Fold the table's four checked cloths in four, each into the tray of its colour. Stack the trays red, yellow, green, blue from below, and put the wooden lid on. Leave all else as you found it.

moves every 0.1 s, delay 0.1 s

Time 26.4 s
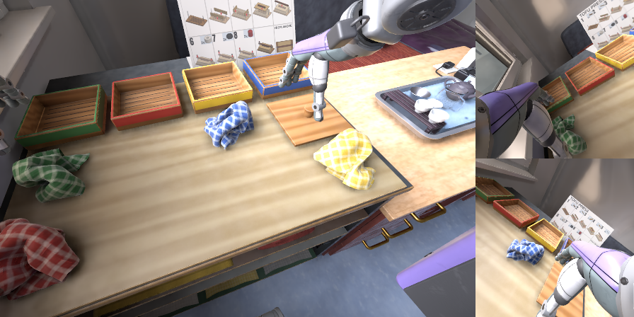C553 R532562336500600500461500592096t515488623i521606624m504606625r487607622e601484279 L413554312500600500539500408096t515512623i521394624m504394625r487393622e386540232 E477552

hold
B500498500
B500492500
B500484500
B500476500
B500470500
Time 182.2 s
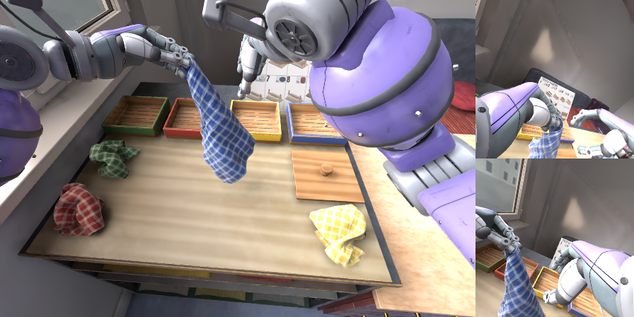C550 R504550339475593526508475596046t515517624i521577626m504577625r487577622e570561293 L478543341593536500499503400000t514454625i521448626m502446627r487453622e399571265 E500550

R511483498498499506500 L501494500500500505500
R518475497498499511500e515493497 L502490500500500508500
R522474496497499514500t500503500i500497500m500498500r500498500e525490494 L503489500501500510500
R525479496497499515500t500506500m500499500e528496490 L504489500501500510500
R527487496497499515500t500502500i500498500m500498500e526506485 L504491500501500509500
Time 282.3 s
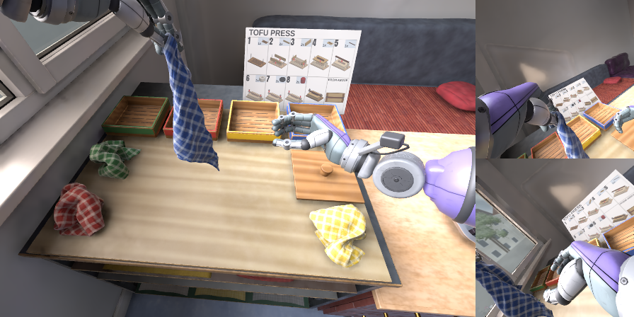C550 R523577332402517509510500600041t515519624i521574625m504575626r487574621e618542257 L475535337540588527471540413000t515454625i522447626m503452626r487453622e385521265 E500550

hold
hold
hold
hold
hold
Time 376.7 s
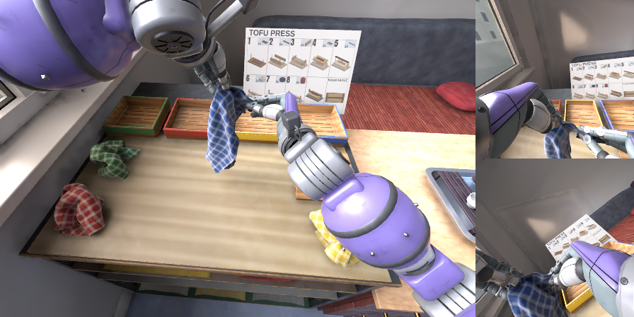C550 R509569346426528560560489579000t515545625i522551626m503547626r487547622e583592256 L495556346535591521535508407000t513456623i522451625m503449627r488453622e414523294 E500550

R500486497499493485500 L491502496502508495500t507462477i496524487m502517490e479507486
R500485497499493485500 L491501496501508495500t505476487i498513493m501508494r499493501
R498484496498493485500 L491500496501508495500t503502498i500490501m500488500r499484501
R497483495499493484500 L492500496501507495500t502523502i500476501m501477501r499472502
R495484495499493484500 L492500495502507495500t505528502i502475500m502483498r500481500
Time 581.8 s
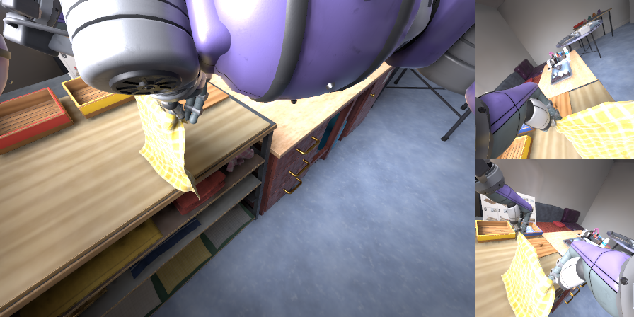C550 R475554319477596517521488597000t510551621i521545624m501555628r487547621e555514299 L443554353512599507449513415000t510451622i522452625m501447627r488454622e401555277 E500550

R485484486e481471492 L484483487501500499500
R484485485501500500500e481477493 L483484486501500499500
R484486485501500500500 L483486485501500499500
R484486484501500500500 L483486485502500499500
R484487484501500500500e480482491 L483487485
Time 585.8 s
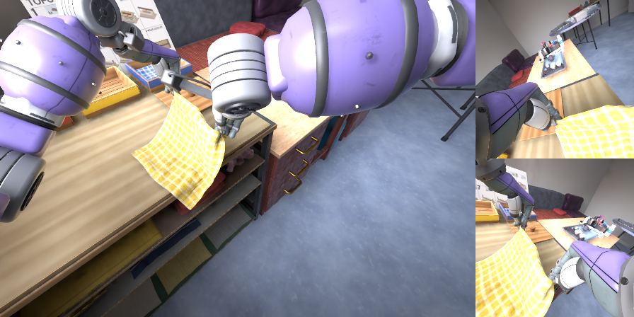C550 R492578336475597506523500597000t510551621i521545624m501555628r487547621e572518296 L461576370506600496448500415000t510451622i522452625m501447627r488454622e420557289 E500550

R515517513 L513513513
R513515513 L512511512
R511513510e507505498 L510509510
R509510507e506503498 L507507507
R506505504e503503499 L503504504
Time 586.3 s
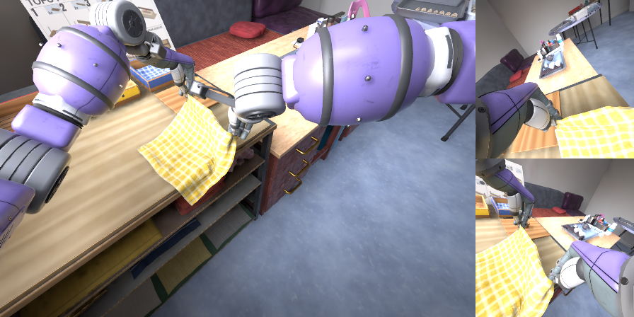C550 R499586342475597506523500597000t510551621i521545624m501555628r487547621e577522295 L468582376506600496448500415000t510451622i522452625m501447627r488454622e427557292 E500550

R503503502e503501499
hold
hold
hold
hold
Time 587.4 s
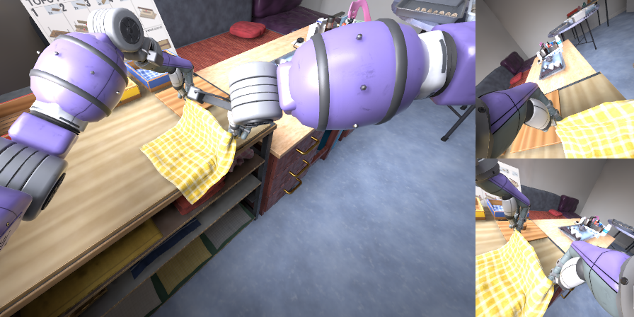C550 R498585341476596512527495596000t510551621i521545624m501555628r487547621e574522296 L466583374506600499446503416000t510451622i522452625m501446627r488454622e424560290 E500550

R489497490505504499500 L487500488502503499500
R489498489504502499500 L487499488503501498500
R488498489504501499500e483498504 L486498488503500498500
R487498489503501499500e483497504 L487498488503500498500e483506486
R487499488503501499500e483498503 L487499488503500498500
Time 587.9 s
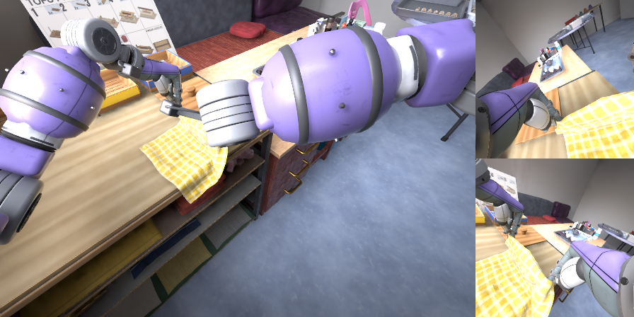C550 R492583336479595521533486594000t510551621i521545624m501555628r487547621e567521298 L459583368509600504443509418000t510451622i522452625m501446627r488454622e415564283 E500550

R488499489503501499500 L487499489503500498500
R489504488504501499500 L487504488502500498500
R489505489504501499500 L487505489503500497500
R488506489504501499500 L488506489503500497500
R488507490503501498500 L488506489503500498500
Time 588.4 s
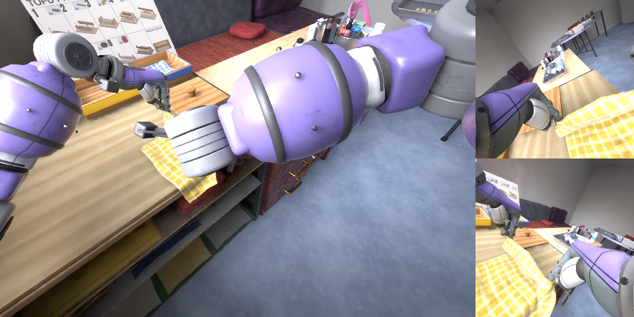C550 R486584331481594528534480592000t510551621i521545624m501555628r487547621e558523300 L453584363513599510444515419000t510451622i522452625m501446627r488454622e408568275 E500550

R490508490503501499500 L488507489503500498500
R490508491504501499500 L488508490504500498500
R490509490504501499500 L489509490504500497500
R491509491504501499500e481506500 L490509490503500497500
R492511491504501499500m504480489e482505500 L490511490503500498500
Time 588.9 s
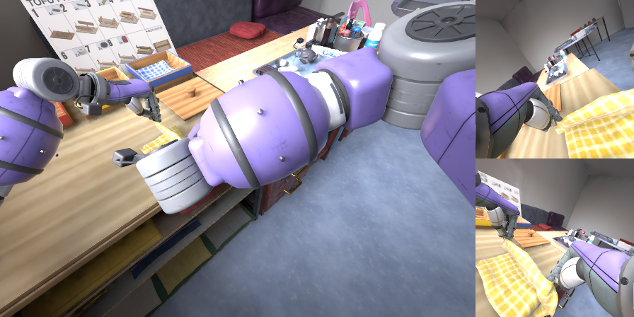C550 R480588326484593534535473590000t510551621i521544623m501555628r487547621e549527301 L447588358517597516445523420000t510451622i522452625m501447627r488454622e401571266 E500550

R492512492504501499500 L490512490503500498500
R493512492503501499500 L491512492503500498500
R493513493502501499500e488519498 L493513492502500498500
R495514494502501499500e494525498 L494514493502500499500
R496514495e497526497 L494515494
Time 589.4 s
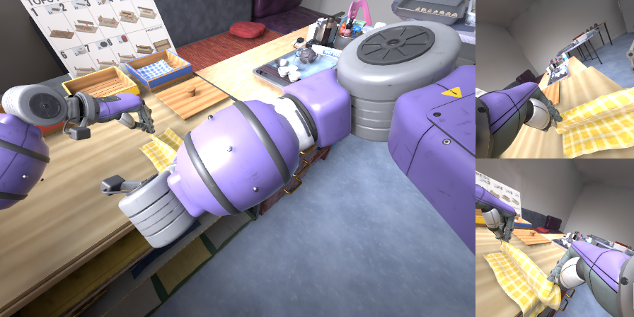C550 R476594322487591540536467587000t511551621i521544623m503556628r487547621e540532301 L442593353521596521446529421000t510451622i522452625m501447627r488454622e397574257 E500550

R497512496e499522497 L496513496
R498509497e501516498 L497509498
R499505498 L499505499
R500502499501500500500
R500500500 L500500500501500500500
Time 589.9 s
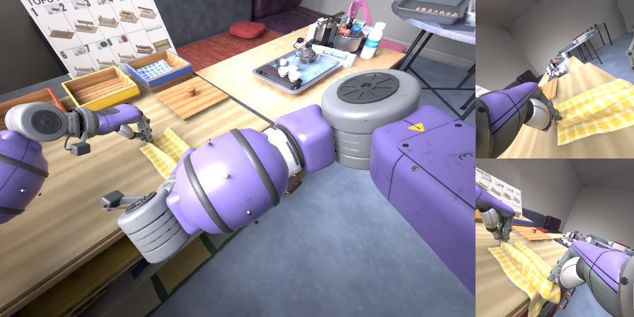C550 R475599321487590541537466586000t511551621i521544623m503556628r487547621e540542299 L440599351521595522446530421000t510451622i522452625m501447627r488454622e397576253 E500550

hold
hold
Ri497480488 Lt510464478m504516491r500499500
Rt508520488i498490494m502487492r500505501 Lt508476487i498514492m503509493r499494500
Rt505495499i500508501m501502496r500515501 Lt506502498i499495499m502496497r499487501
Rt504476503i500520502m501511497r500517501 Lt505521502i500482501m501488498r500484500
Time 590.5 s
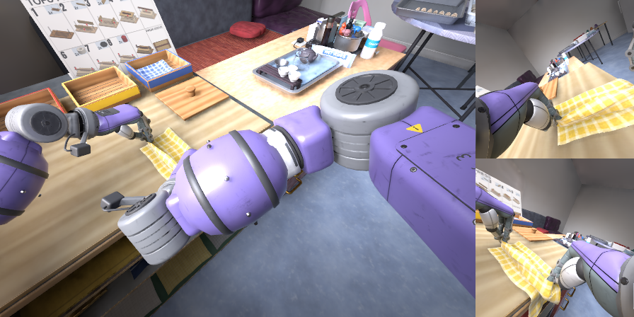C550 R475599321487590542537465586000t511551621i521544623m504557628r487549622e539542299 L440599351521595523446531421000t510450622i521451625m502445627r487451622e397576253 E500550

Rt504471504i500525502m500512497r500516500 Lt505527502i500481501m501488499r500482501
R500500500t505470505i500521502m500511499r501509499 L500500500499500499500t507528503i500479500m502489499r501489499
Rt501489501i500510500m500505500r501505499 Lt502512501i500492500m501495501
Rt500499500i500503500m500501500 L500500500500500500500t500502500i500498500m501499500
Ri500501501m500499501 Lt499497500i500502500
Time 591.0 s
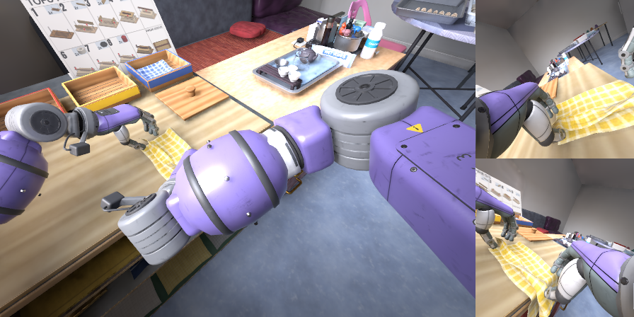C550 R475599321487590542537465586032t515522624i521568625m504570625r488568621e539542299 L440599351522595522446530421033t516478624i521429625m504431625r488432621e397576253 E500550

Li500502500
hold
Ri500499500
hold
R500500500499500500500t500497500i500503500m500503500r500503500
R499499501496499499500t500492500i500509500m500508500r500509500
R499498503493499499500t500490500i500511500m500510500r500511500
R498497504488498499500t500492500i500508500
R497497505485498499500
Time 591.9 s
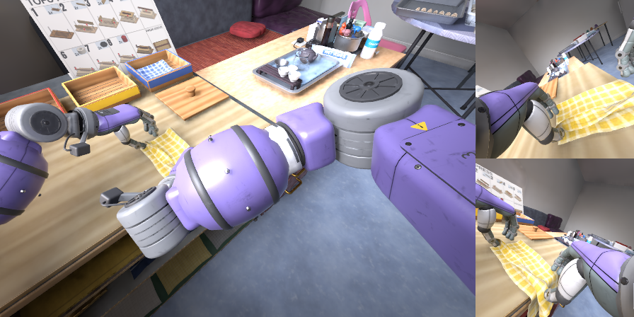C550 R474599321488592537536469588042t515519624i521576626m504575626r488576622e540541300 L440599351522595522446531421028t515475624i521431625m504432625r488431621e397576253 E500550

R497497506483497499500
R497498505483497498500e508491502
R497498505483497498500
R496499505484497499500
R495501504488498500500
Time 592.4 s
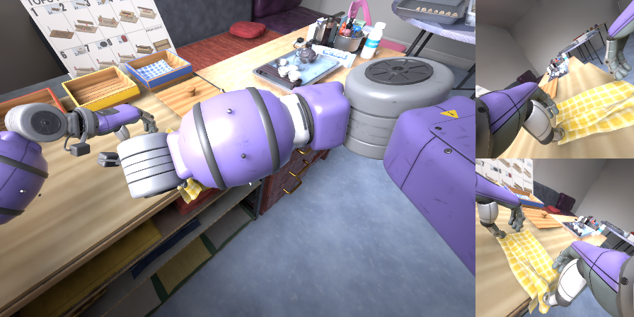C550 R473598322489599508531496595050t515515624i521579626m504579626r488580621e544538300 L440599351522595522446531421028t515475624i521431625m504432625r488431621e397576253 E500550

R495503503493499500500
R494506501
R493507499
R493506498500500500500
R494504496
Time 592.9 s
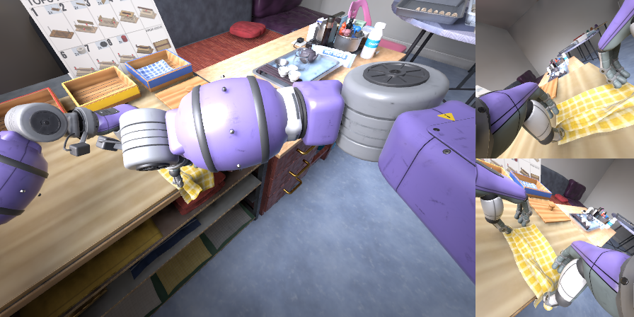C550 R470600323489599496529507595050t515514624i521579626m504579626r488580621e543539300 L440599351522595522446531421028t515475624i521431625m504432625r488431621e397576253 E500550

R495502495
R494501493
R493500493
R492500492
R492500492e492509497
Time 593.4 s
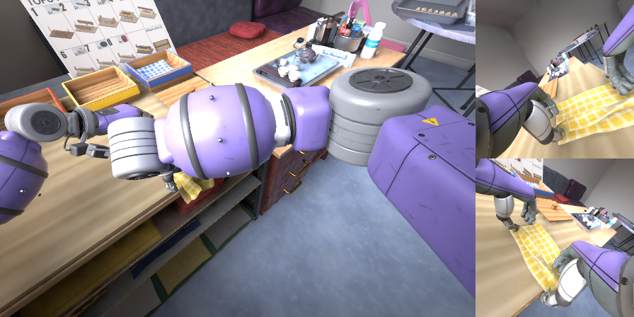C550 R467601320489599496529507595050t515514624i521579626m504579626r488580621e540541300 L440599351522595522446531421028t515475624i521431625m504432625r488431621e397576253 E500550

R492500491e493511497
R492500491e493510497
R492500491e492510497
R492500491e492511496
R493500492e493510496
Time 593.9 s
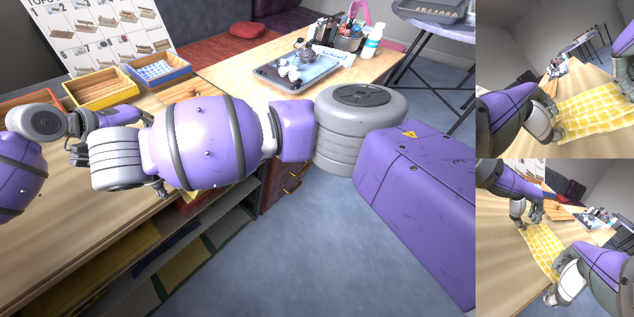C550 R463601316489599496529507595050t515514624i521579626m504579626r488580621e536545298 L440599351522595522446531421028t515475624i521431625m504432625r488431621e397576253 E500550

R493499493
R494498493
R496494493
R497490493
R498486494501499500500
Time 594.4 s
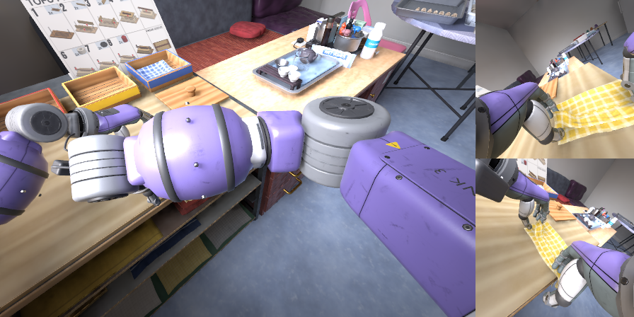C550 R460600312489599496529507595050t515514624i521579626m504579626r488580621e532548297 L440599351522595522446531421028t515475624i521431625m504432625r488431621e397576253 E500550

R501485495502497500500
R505484496504492502500
R511485498507488503500
R517484500509487504500
R522483502510486504500e537486506
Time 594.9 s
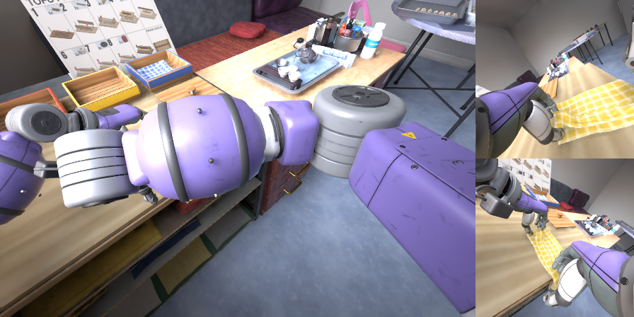C550 R461592310487599501519501598050t515514624i521579626m504579626r488580621e537544298 L440599351522595522446531421028t515475624i521431625m504432625r488431621e397576253 E500550

R527482503509486504500e545484505
R530482504509486503500
R527485504507489503500
R521488504505492502500
R511494503503495501500
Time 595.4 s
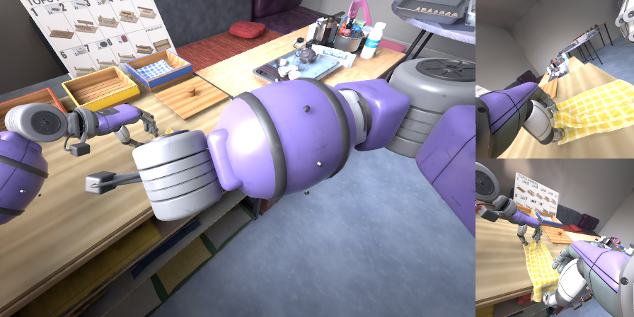C550 R474583311479597513496486599050t515514624i521579626m504579626r488580621e558538300 L440599351522595522446531421028t515475624i521431625m504432625r488431621e397576253 E500550

R504498501
hold
hold
L502500499498498502500t500503500i500497500m500496500r500496500
L504500499495495504500
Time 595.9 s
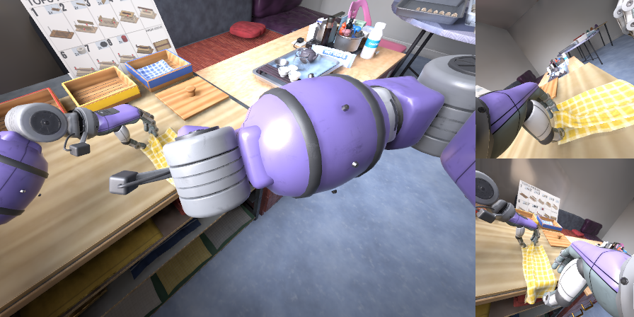C550 R477581312478596515492483598050t515514624i521579626m504579626r488580621e563537299 L440599351522595522446531421028t515475624i521431625m504432625r488431621e397576253 E500550

L506499499493492506500
L507498499491489507500
L507498498490488508500
L506499498490488509500
L506499498490488509500
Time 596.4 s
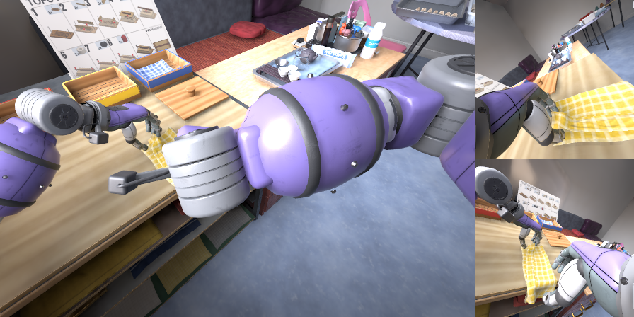C550 R477582312478596515492483598050t515514624i521579626m504579626r488580621e563537299 L443599350509599512457514411035t515478624i521429625m504428625r488428621e398575258 E500550

L506499498491489508500
L505500498492491507500
L504503497494493505500
L502506496497496503500
L501507494
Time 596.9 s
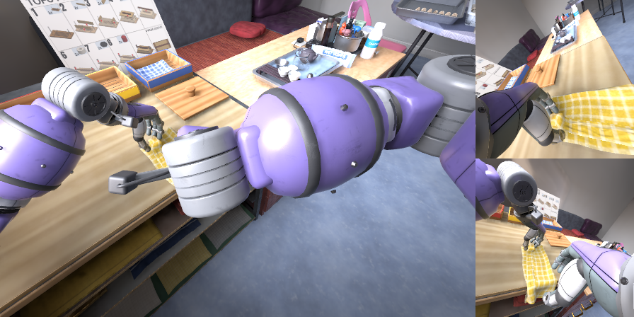C550 R477582312478596515492483598050t515514624i521579626m504579626r488580621e563537299 L444599348495600497473496404035t515478624i521429625m504428625r488428621e404574266 E500550

L498506493
L495503494
L494501493
L493500492
L492500491
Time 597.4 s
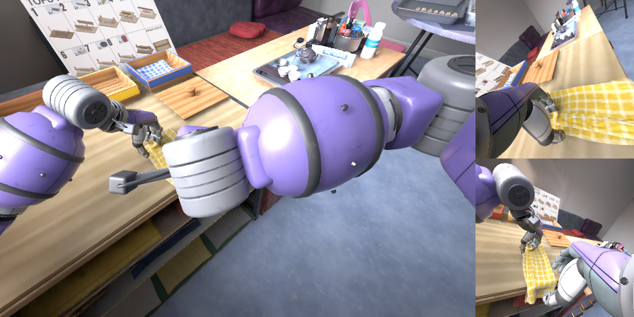C550 R477582312478596515492483598050t515514624i521579626m504579626r488580621e563537299 L443601345494600497474495404035t515478624i521429625m504428625r488428621e402575263 E500550

L491499491
L491500491
L492500491
L493500492
L494500494
